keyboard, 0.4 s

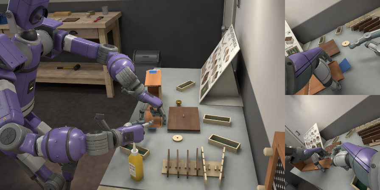R -62 589 879, 6 38 92, 100 1 -7, 0, tips 32 78 95, 29 110 122, 6 40 64, -10 37 59. L 6 633 968, -2 99 -13, -100 -1 7, 54, tips 15 0 124, 15 -93 125, 6 -44 74, -10 -40 66. Base. Camera 1507, -3 46 89, 100 6 0

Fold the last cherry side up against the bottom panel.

L> x10 thumb 1 -7 0 index 0 6 0
